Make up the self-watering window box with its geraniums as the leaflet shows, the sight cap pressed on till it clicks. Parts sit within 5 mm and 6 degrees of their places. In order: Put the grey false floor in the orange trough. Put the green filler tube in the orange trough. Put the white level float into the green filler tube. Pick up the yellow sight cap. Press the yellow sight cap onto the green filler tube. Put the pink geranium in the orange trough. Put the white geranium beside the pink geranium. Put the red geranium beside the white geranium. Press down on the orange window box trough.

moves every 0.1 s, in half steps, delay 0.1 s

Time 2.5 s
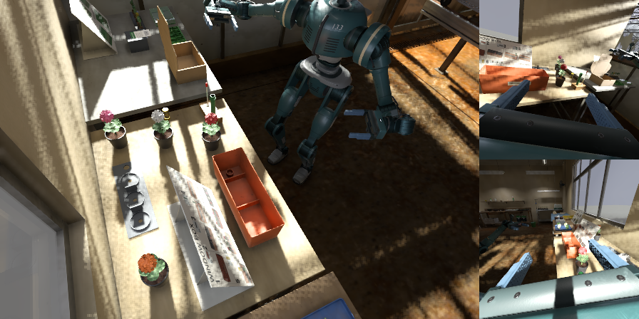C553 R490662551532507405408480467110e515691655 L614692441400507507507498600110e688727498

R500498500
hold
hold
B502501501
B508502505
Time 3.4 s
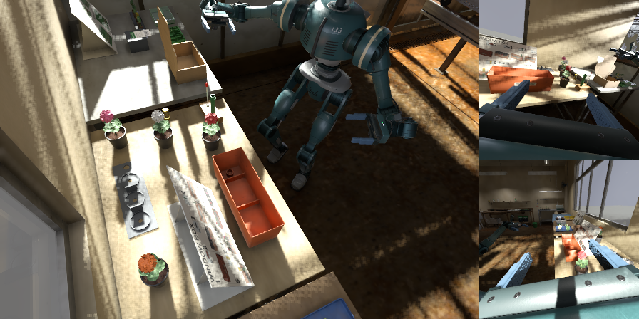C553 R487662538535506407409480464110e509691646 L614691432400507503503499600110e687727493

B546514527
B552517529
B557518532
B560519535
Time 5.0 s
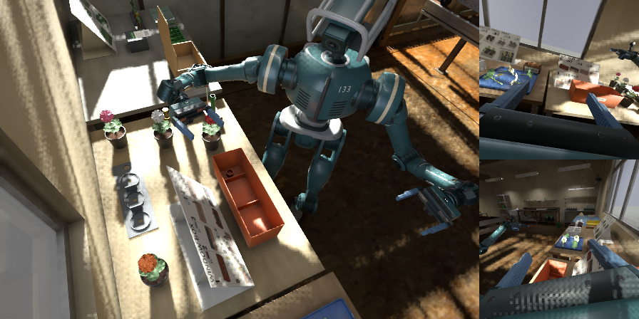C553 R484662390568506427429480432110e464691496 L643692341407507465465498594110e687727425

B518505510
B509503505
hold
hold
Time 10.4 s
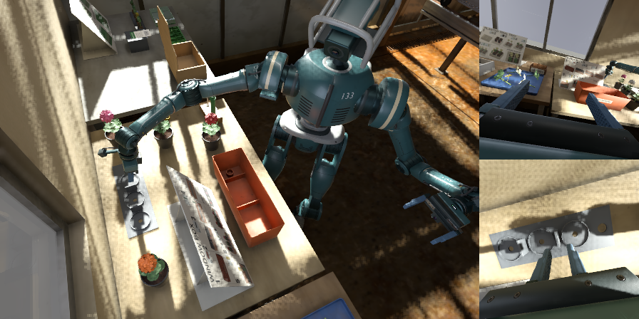C553 R402740401481598491458501591030e460682464 L645692338407507463463499593110e687727421

hold
Re496478501
Re496476499
R500500500e498476502
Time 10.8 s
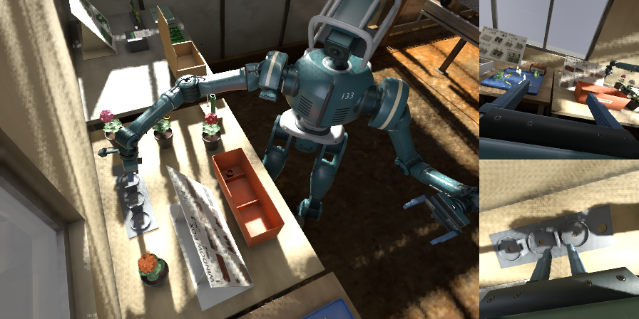C553 R402740401481598491458501591030e459677465 L645692338407507463463498593110e687727421

Re498478500
Re498480498
Re497480493
Re497482493
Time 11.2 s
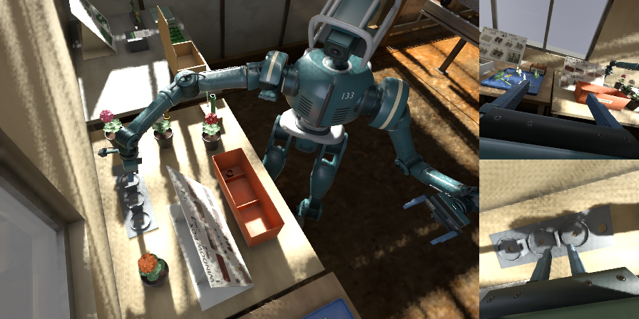C553 R403740401481598491458501591030e458672464 L645692338407507463463499593110e687727421

R500500500e499482496
Re499480496
Re499480494
R500500500e499482494
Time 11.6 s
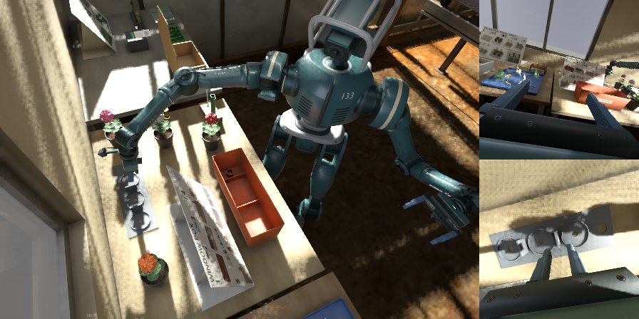C553 R402740401481598491458501591030e458667463 L645692338407507463463498593110e687727421

Re500488498
hold
R500502500500500498500
R500500500
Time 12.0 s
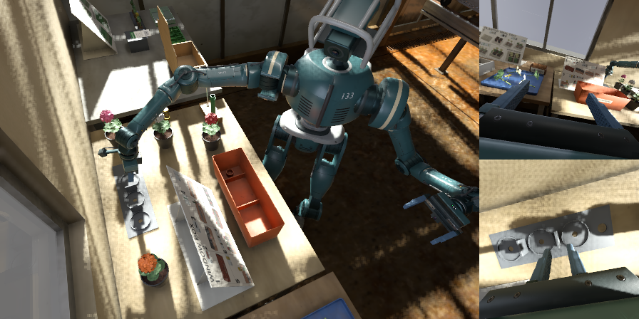C553 R402740401482598491458501591030e458666462 L645692338407507463463498593110e687727421

hold
R500504498
R499518496
R497534493500500502500
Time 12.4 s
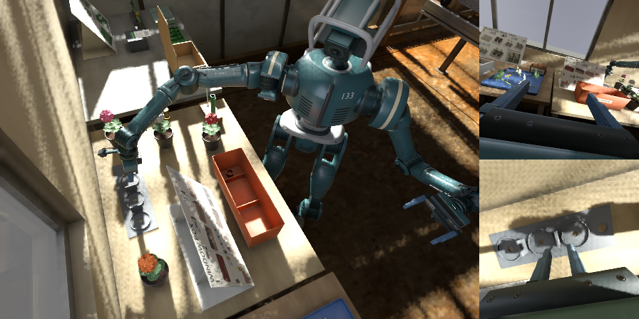C553 R402742400482598491458501591030e458667461 L645692338407507463463499593110e687727421

R492550490
R490558488
R492552490500498500500
R493540495
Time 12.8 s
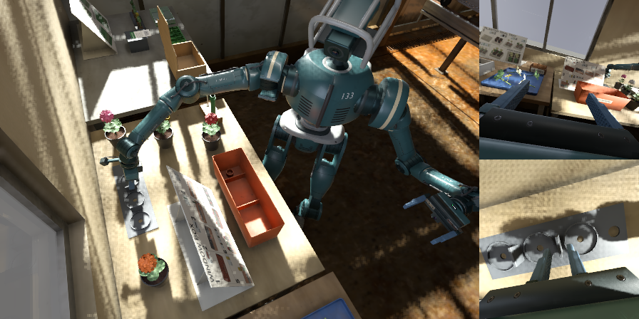C553 R401752398482598491458501591030e460671456 L645692338407507463463498593110e687727421

R494528497
R496520497
hold
hold
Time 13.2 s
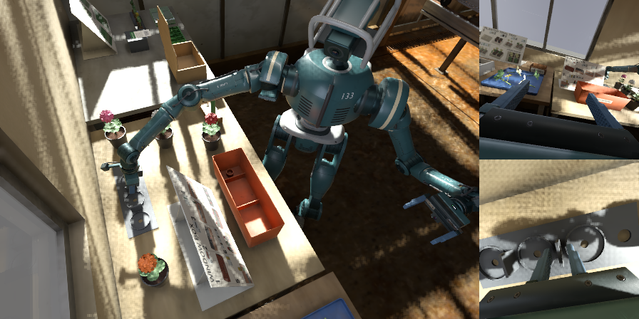C553 R400758398482598490457501590030e462677450 L645692338407507463463498593110e687727421

R500500502500500502470
hold
R498500500
hold
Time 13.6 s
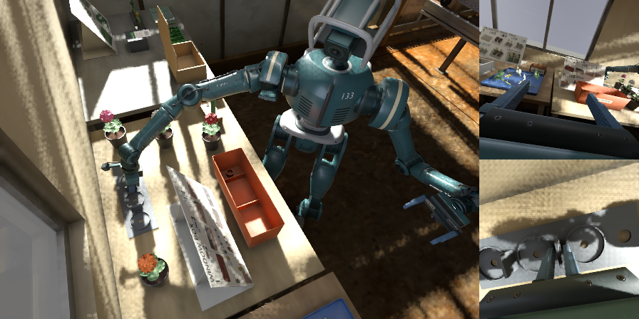C553 R400758398481598490457501590013e462676451 L645692338407507463463499593110e687727421

hold
hold
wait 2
R502484500
R502464500
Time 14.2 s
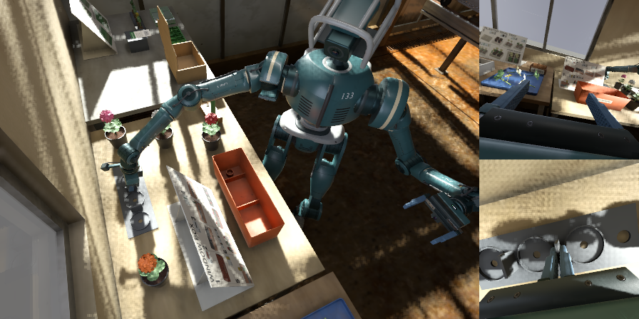C553 R400758398481598491457500590006e461676451 L645692338407507463463498593110e687727421

R503438496
R507420493
R514408488
R521400485
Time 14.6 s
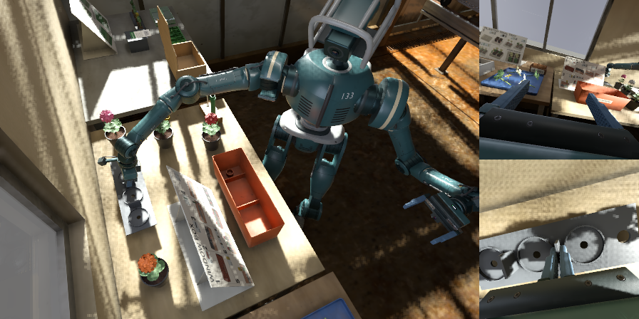C553 R401743397480598491457500590006e459667457 L645692338407507463463498593110e687727421

R523398484
R524400482500500498500
R524402482e501460496
R524400480e505458497
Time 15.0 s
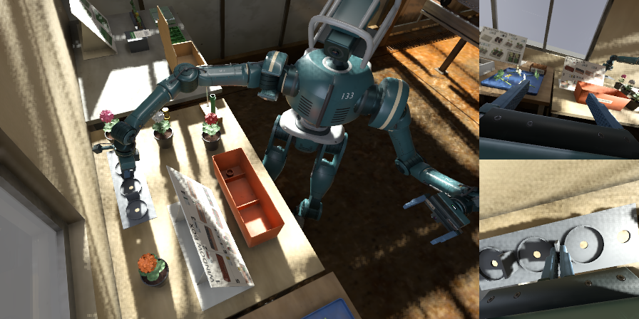C553 R406721393481598491457500590006e459658460 L645692338407507463463498593110e687727421

R524400480
R522400481500502500500
R522400481
R526400480
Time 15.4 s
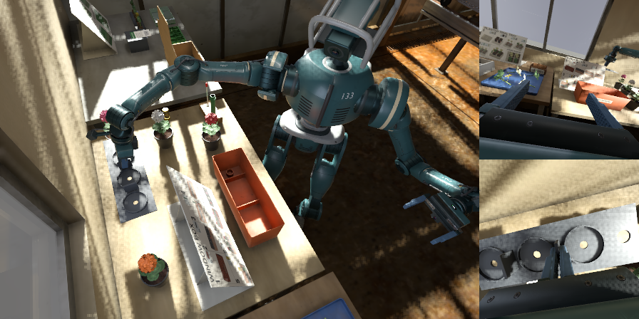C553 R410701389481598491458500591006e460652458 L645692338407507463463498593110e687727421

R540406481
R554416483
R571438486
R589458489
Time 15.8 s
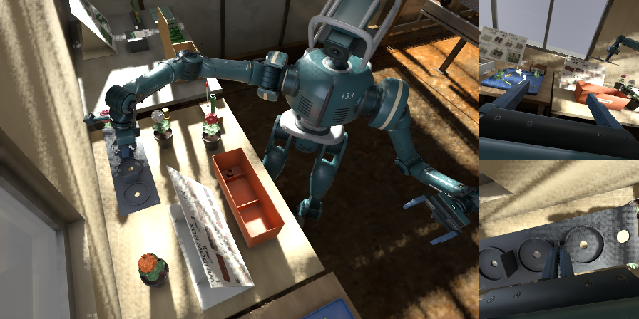C553 R419681385481598491458500591006e462644456 L645692338407507463463498593110e687727421

R597478493e500486524
R603492494
R607500495
R607502495
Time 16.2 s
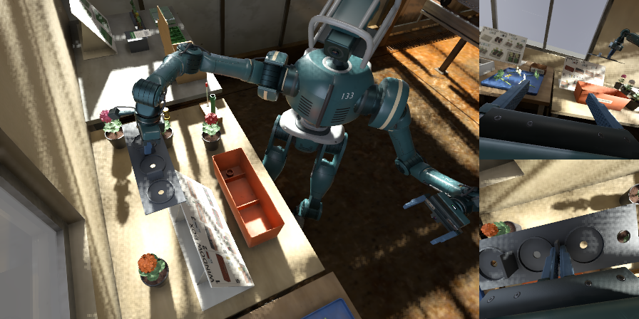C553 R443675383480598491458500591006e462641461 L645692338407507463463498593110e687727421

R604504496
R604510498
R601522502e503494494
R597536505e503496494
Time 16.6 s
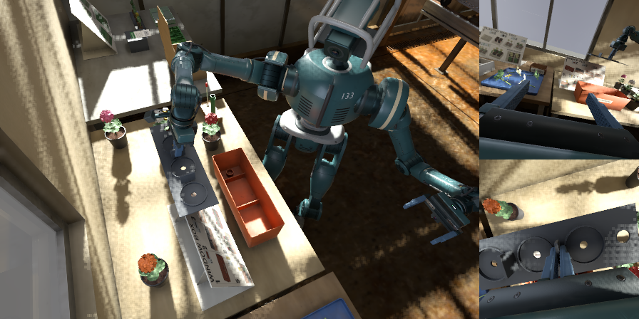C553 R466676383480598491458500591006e463640460 L645692338407507463463498593110e687727421

R590552508498502500500e499506494
R583566513e497512491
R574574515500500498500e498512489
R570578517e499514486
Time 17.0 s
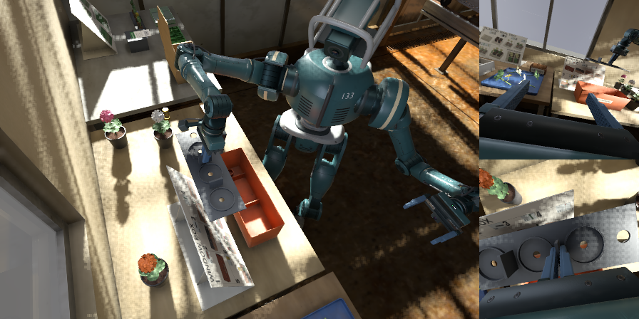C553 R485688385480597491459500591005e463642458 L645692338407507463463499593110e687727421

R568576518e502512480
R568576518
R568578518
R566578518
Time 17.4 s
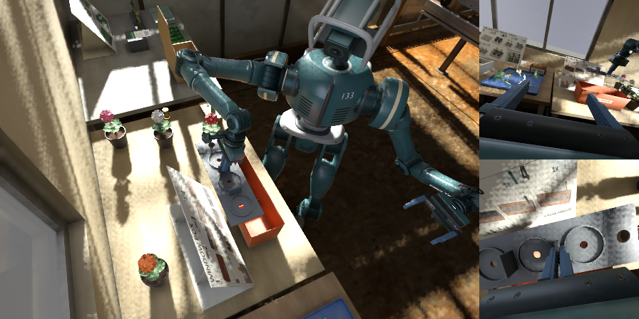C553 R500705389480598491459500591005e464645451 L645692338407507463463498593110e687727421

R558568514
R550556513
R535540510
R521524506e507500483
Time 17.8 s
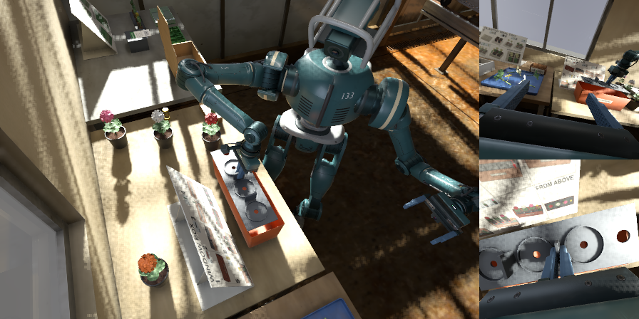C553 R512720393481598491459500591005e466648443 L645692338407507463463498593110e687727421

R511510504
R506502501
hold
hold
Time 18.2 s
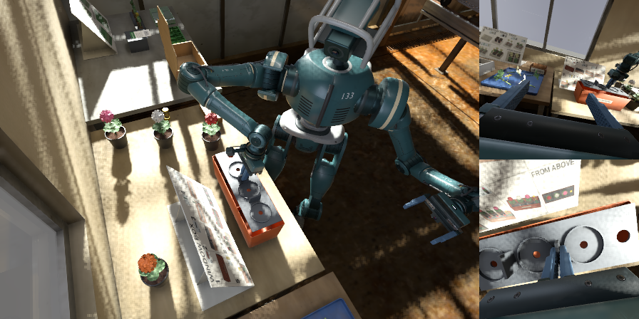C553 R515722393481598491459500591005e467648441 L645692338407507463463498593110e687727421

R500516500
R502534500
R502552500
R502564500
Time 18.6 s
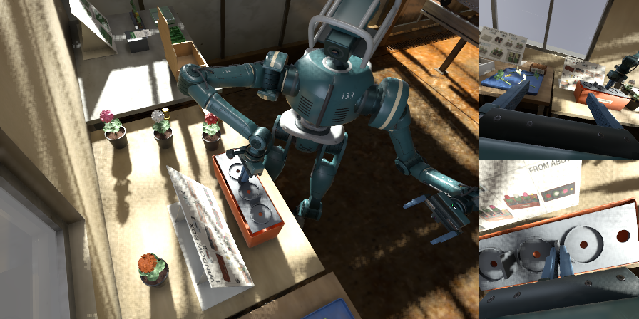C553 R515726393481598491459500591005e467650440 L645692338407507463463498593110e687727421

R500572500500498500500
R500568498e505532483
R500554500e504522487
R500538500e504518491
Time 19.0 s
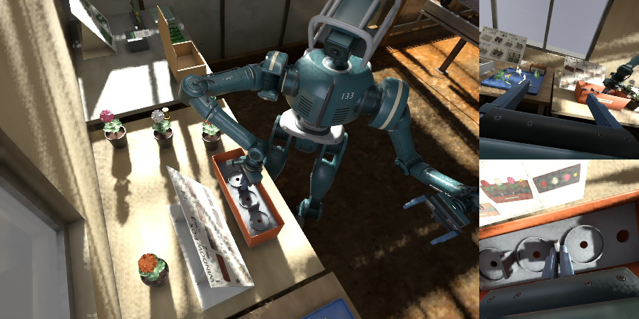C553 R515742393481598492458500591005e468657436 L645692338407507463463498593110e687727421

R500526500e503512492
R500520500
R500510500
hold
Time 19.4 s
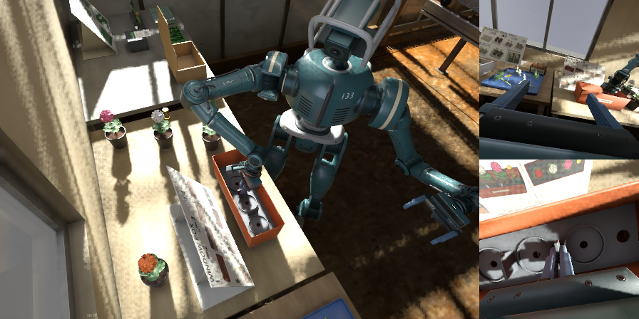C553 R515748393481598491458500591005e468660434 L645691338407507463463499593110e687727421

hold
R499500504498502500500
R497500504498502500519
hold
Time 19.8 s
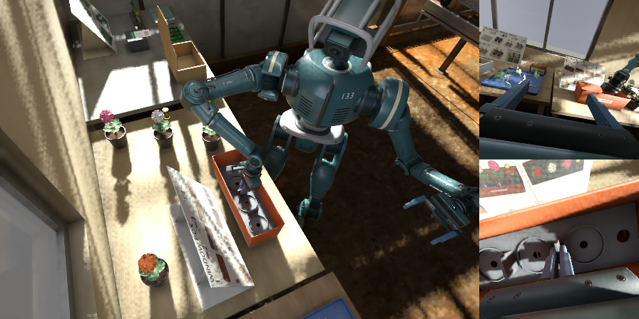C553 R515749394481598492459500591005e468660434 L645692338407507463463498593110e687727421

R500500502
R500500502500500500500
R500496500
R504482501
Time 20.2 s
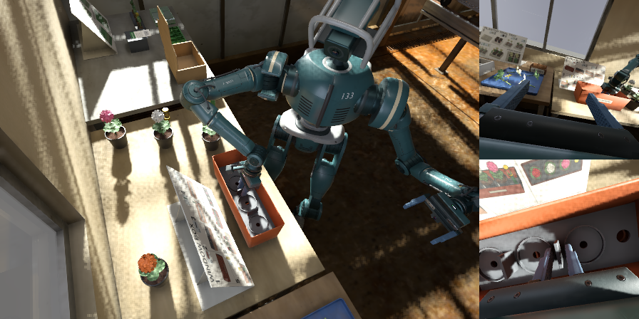C553 R515748394481598492459500591024e468660435 L645692338407507463463498593110e687727421

R508466503
R511446506
R513428506
R513420504e498456514
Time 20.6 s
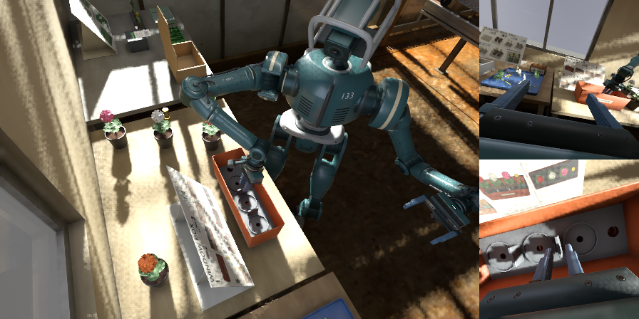C553 R517737395481598491459500591024e468655437 L645692338407507463463498593110e687727421

R511416504e502452513
R508418503e501460514
R502426502e501466516
R500446500
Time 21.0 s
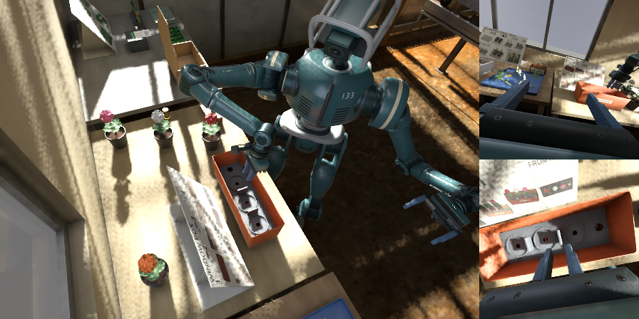C553 R518721396481598491459500591024e468648439 L645692338407507463463499593110e687727421

R500464500
R500482500
hold
hold
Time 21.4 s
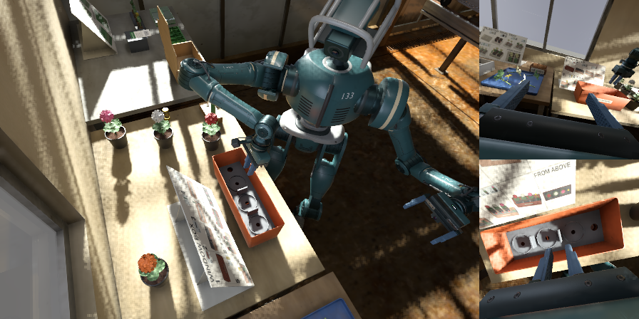C553 R518714396481598491459500591024e468644442 L645692338407507463463498593110e687727421

hold
B500500498
B499501492
B498503484
B497504475
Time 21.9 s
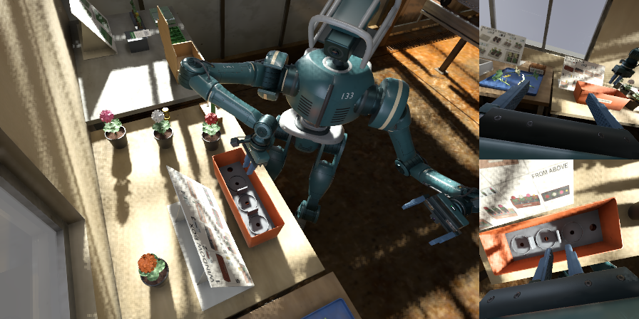C553 R517714398481598492461500592024e468644445 L642692337406507465465499594110e687727419

B496505466
B496506458
B495507451
B494508445
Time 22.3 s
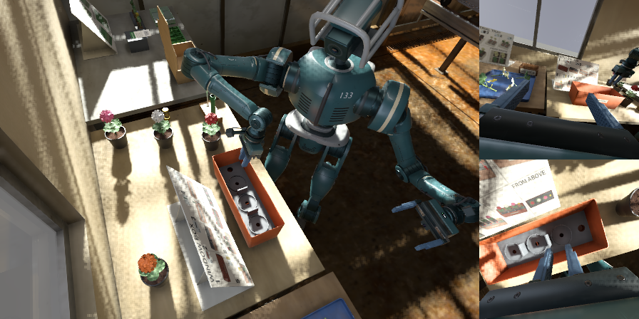C553 R513714407480598494471500596024e468644456 L631692333403507476475498597110e684727412

B494509439
B493510434
B493511428
B492512425
